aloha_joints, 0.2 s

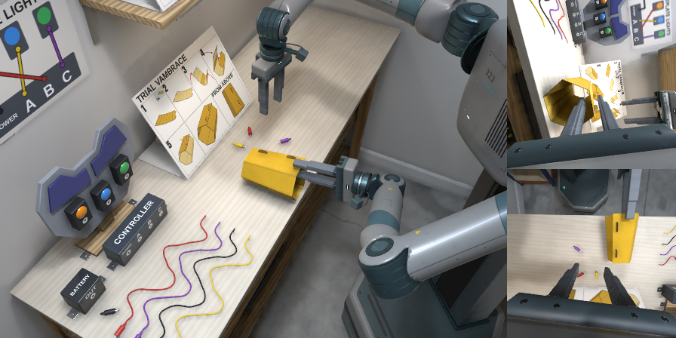R joints 90 63 -89 112 -89 91 -81, 542 -374 203, 0 0 -100, 76 65 0, 60. L joints 68 4 -124 115 -31 -83 17, 507 -195 105, 76 -63 -14, 9 -12 99, 30. Torso joints 799. Base. Camera 832 626 1090, -15 -65 -75, -97 23 0
[1.184, 0.063, -2.170, 2.000, -0.544, -1.445, 0.298, 0.23, 1.577, 1.100, -1.549, 1.962, -1.561, 1.591, -1.417, 0.47, 0.799, 0.000, 0.000, 0.000]

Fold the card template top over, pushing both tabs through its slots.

[1.165, 0.089, -2.190, 2.082, -0.578, -1.508, 0.264, 0.23, 1.577, 1.100, -1.549, 1.963, -1.561, 1.591, -1.416, 0.47, 0.799, 0.000, 0.000, 0.000]
